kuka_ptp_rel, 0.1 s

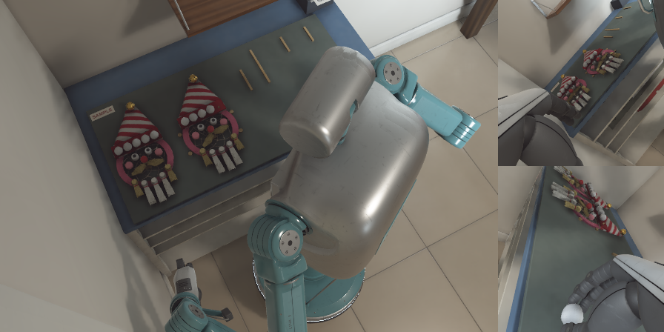R joints -53 15 35 130 66 -56 -52, 165 -361 56, 0 0 -100, 90 44 0, 22, tips 15 26 125, 24 62 126, 7 62 125. L joints -41 34 78 140 102 -98 -37, 179 410 281, 0 0 -100, -77 64 0, 96, tips 15 12 123, 21 -106 124, 4 -106 125. Torso joints 367. Base. Camera -78 497 1553, 23 -32 -92, -84 -55 -2

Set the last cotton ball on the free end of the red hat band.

R: PTP_REL {A1 4.33, A2 -0.72, A3 -2.98, A4 1.37, A5 -7.10, A6 -2.01, A7 7.27}
R: GRIP(6.6)
